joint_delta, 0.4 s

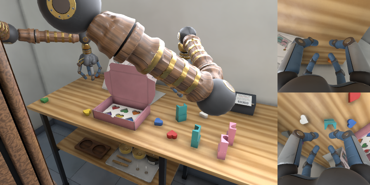R joints 60 52 -79 103 54 -106 -56, 651 -336 946, 0 0 -100, 0 100 0, 55, tips 0 -38 179, 37 0 179, 0 37 179, -37 0 179. L joints 56 69 -100 93 60 -81 6, 717 359 886, 10 10 -99, -81 58 -2, 57, tips 0 38 179, 38 0 179, 0 -38 179, -38 0 179. Torso joints 428. Base. Camera -242 -589 1425, 76 44 -47, 48 -87 -4

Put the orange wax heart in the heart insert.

R500500500500500500500501t500500499i500500500m500500500r500500500 L415514543284534555380499t500500500i501500500m500500500r500500500 B500500500
